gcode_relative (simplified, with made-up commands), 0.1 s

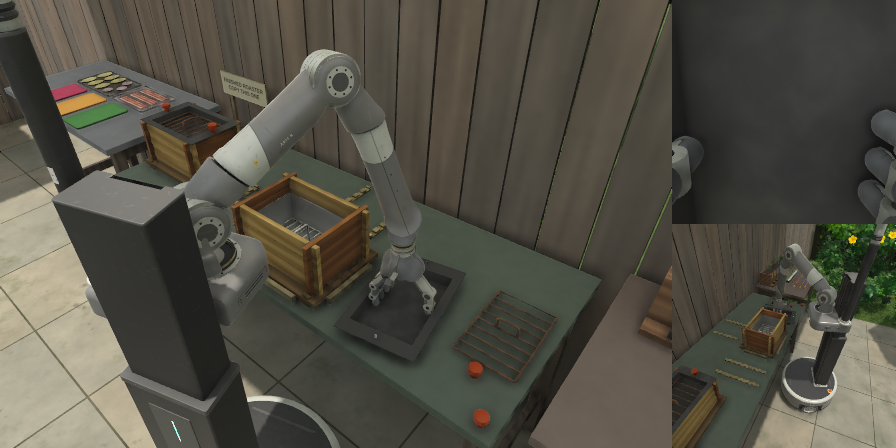R 395 -347 32, -1 -6 -100, 13 99 -7, 125, tips 0 -74 177, 30 73 178, 0 74 178, -30 73 178. Base. Camera -545 -602 1016, 72 35 -59, 41 -91 -4

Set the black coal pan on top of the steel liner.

G91 G1 X0.1 Y-0.7 Z0.1 A0.0 B0.0 C0.0 S152.3
M100 (index) 0.0 2.5 -0.8
M100 (middle) 0.0 2.3 -0.8
M100 (ring) 0.0 2.5 -0.8
